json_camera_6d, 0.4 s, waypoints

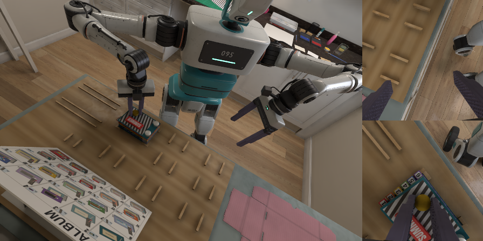R -196 -37 751, -22 58 79, 94 -8 33, 27. L 226 40 699, -55 50 67, -3 -81 58, 109. Camera 684, 23 -58 -78
{"right": {"position": [-0.196, -0.037, 0.751], "rotation": [-0.256, -0.812, 0.524, 0.940, -0.083, 0.330], "gripper": 0.027}, "left": {"position": [0.226, 0.040, 0.699], "rotation": [-0.836, -0.301, -0.459, -0.027, -0.812, 0.582], "gripper": 0.109}}

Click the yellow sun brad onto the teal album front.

{"right": {"position": [-0.198, -0.033, 0.758], "rotation": [-0.256, -0.812, 0.525, 0.940, -0.083, 0.330], "gripper": 0.000}, "left": {"position": [0.226, 0.040, 0.699], "rotation": [-0.836, -0.301, -0.459, -0.027, -0.812, 0.582], "gripper": 0.109}}
